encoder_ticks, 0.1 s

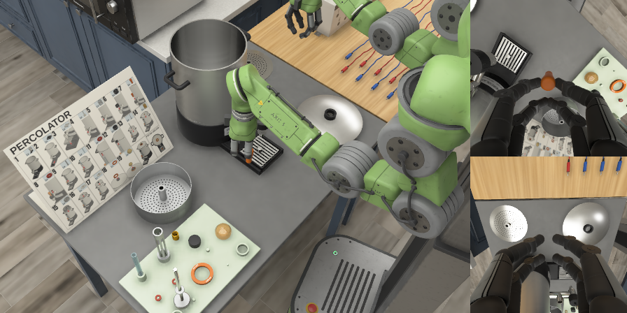R joints 23 -9 90 29 124 142 -64, 494 -370 270, 0 0 -100, -97 25 0, 12, tips 19 -14 146, 18 14 147, -18 14 147, -18 -14 146. L joints -15 -24 86 43 49 -134 -6, 470 92 202, 0 0 -100, -33 94 0, 16, tips 19 15 145, 18 -17 146, -18 -5 146, -18 4 146. Torso joints 820. Base. Camera 137 813 1256, 26 -53 -81, -89 -45 1
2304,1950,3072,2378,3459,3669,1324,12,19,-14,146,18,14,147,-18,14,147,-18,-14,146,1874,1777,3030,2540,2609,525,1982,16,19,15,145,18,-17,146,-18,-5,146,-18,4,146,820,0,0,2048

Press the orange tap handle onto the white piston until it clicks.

2305,1948,3063,2389,3460,3668,1324,12,19,-14,146,18,14,147,-18,14,147,-18,-14,146,1802,1860,3024,2483,2636,487,2168,2,19,-15,128,18,25,118,-18,36,112,-18,-37,112,822,0,0,2048
